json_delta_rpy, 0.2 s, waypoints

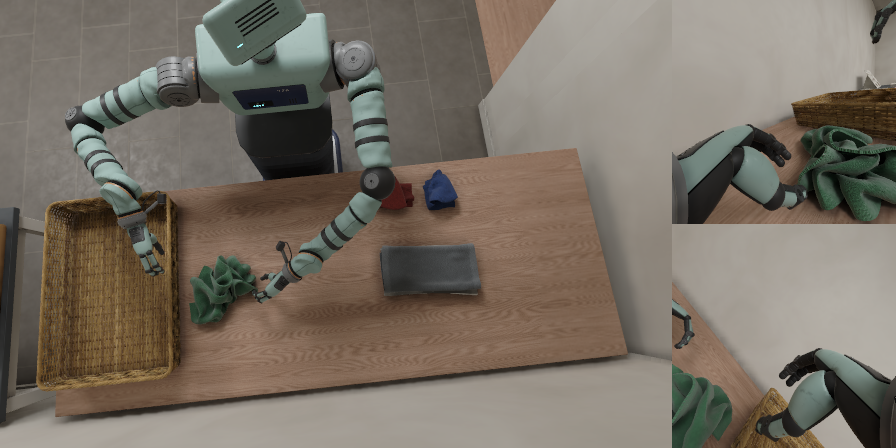R 518 -342 219, 49 10 -86, 85 16 50, 52, tips 13 7 105, 18 72 105, 3 72 105. L 602 -114 64, -12 -68 -72, -87 42 -26, 35, tips 13 -15 104, 18 -63 105, 4 -63 106. Base. Camera 659 128 1186, -20 1 -98, 10 99 -1

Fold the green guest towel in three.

{"right": {"position": {"x": 0.1, "y": 0.0, "z": -0.1}, "thumb": {"thumb_x": 0.1, "thumb_y": -0.3, "thumb_z": 0.0}, "index": {"index_x": 0.0, "index_y": 0.2, "index_z": 0.0}, "middle": {"middle_x": 0.0, "middle_y": 0.2, "middle_z": 0.0}}, "left": {"position": {"x": 3.7, "y": -7.3, "z": -11.4}, "rotation": {"roll": -3.7, "pitch": 1.9, "yaw": -0.6}, "grip": 0.42, "thumb": {"thumb_x": 0.1, "thumb_y": 0.0, "thumb_z": 0.0}, "index": {"index_x": 0.1, "index_y": -0.2, "index_z": -0.5}, "middle": {"middle_x": 0.0, "middle_y": 0.5, "middle_z": 0.0}}, "base": {"forward": 0.0, "left": -0.2, "turn_left": 0.0}}
